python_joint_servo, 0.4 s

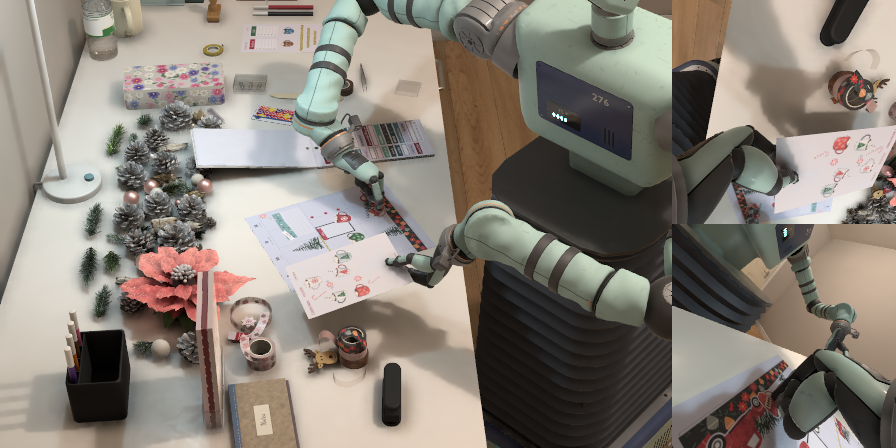R joints -6 82 -10 118 149 -60 -71, 319 -280 14, -4 35 -94, 13 93 34, 0, tips 18 37 68, 15 40 105, 5 37 63. L joints 74 37 -65 109 -132 60 5, 484 -95 93, 35 -92 -19, 22 -12 97, 0, tips 13 -35 104, 18 -40 105, 3 -42 104. Torso joints 152. Camera 1504 784 1300, -55 -54 -64, -70 71 0
right.servo_j([-0.097, 1.432, -0.172, 2.061, 2.602, -1.044, -1.244])
right.gripper.move(0.000)
right.move_thumb(0.018, 0.037, 0.068)
right.move_index(0.015, 0.040, 0.105)
right.move_middle(0.005, 0.037, 0.063)
left.servo_j([1.297, 0.653, -1.138, 1.910, -2.309, 1.053, 0.093])
left.gripper.move(0.000)
left.move_thumb(0.013, -0.035, 0.104)
left.move_index(0.018, -0.040, 0.105)
left.move_middle(0.003, -0.042, 0.104)
torso.move(0.152)

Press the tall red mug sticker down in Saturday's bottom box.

right.servo_j([-0.084, 1.398, -0.205, 2.033, 2.582, -1.056, -1.258])
right.move_index(0.015, 0.041, 0.105)
left.servo_j([1.298, 0.650, -1.138, 1.903, -2.306, 1.052, 0.089])
left.move_thumb(0.019, -0.070, 0.080)
left.move_index(0.014, -0.013, 0.088)
left.move_middle(0.005, -0.031, 0.097)
